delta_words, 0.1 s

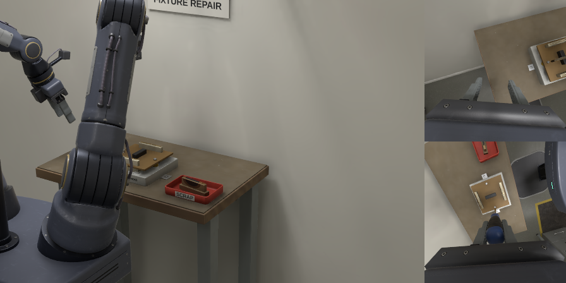R -239 546 1763, 0 100 0, -72 0 -70, 29. L -410 650 1853, 34 91 25, 60 0 -80, 58. Base. Camera 769, 0 37 93, 100 0 0

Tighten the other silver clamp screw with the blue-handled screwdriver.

R left 1 cw 17 close 29 L right 0 B500500500
